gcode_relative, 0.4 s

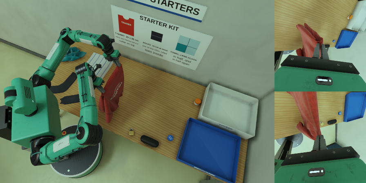R 483 29 1304, 33 -25 -91, 71 -57 41, 2. L 635 207 1304, 32 -27 -91, 70 -58 42, 7. Base. Camera 508 -555 2303, 17 45 -88, 95 -30 3

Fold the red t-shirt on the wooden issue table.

T1 G91 G1 X0.2 Y0.1 Z35.1 A0.0 B0.0 C0.0 S3.0
T2 G91 G1 X0.2 Y0.3 Z34.5 A0.0 B0.0 C0.0 S5.1
